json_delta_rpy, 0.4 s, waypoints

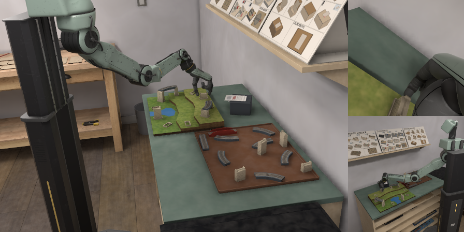R 452 670 78, 0 0 -100, 96 29 0, 30, tips 20 22 149, 20 90 150, 8 53 81, -14 50 72. Base. Camera 744 -1347 876, -21 88 -42, 98 20 -6

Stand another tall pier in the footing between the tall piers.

{"arm": {"position": {"x": 28.0, "y": -40.1, "z": 48.5}, "rotation": {"roll": 0.3, "pitch": -1.3, "yaw": 0.2}, "grip": 0.27, "thumb": {"thumb_x": 0.1, "thumb_y": -1.0, "thumb_z": 0.0}, "index": {"index_x": 0.0, "index_y": 0.4, "index_z": 0.0}, "middle": {"middle_x": 0.0, "middle_y": -0.3, "middle_z": 7.5}, "ring": {"ring_x": 0.0, "ring_y": -1.3, "ring_z": 7.3}}}
